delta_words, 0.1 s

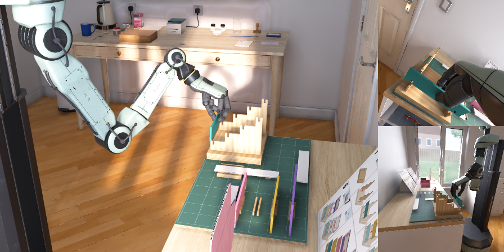R 94 670 1528, 12 99 -3, 96 -13 -25, 1, tips 19 45 148, 31 65 150, 8 65 149, -13 51 67. Base. Camera 793, -1 42 91, 100 2 0

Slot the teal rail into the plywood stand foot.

R right 1 down 2 near 1 tipaway 0 close 1t501513495i499494498m500494497r500500500 B500500500
